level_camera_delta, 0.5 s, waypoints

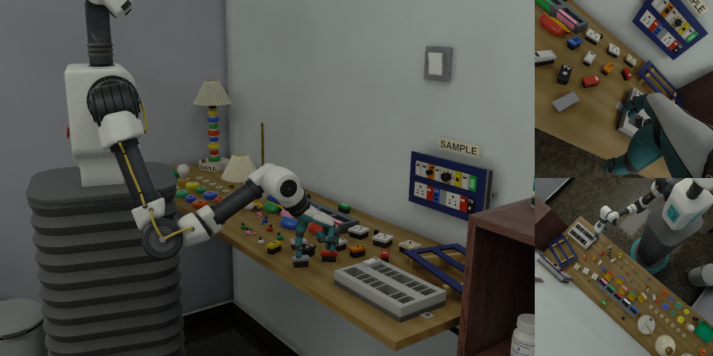R 117 586 1408, 1 100 0, 88 0 48, 80, tips 15 -1 124, 24 94 125, 6 94 126, -10 40 66, -21 39 60. Base. Camera 682, 0 27 96, 100 1 0

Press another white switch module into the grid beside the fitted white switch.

R487500496500500501501t500499500i500500500m500500500r500500500l500500500
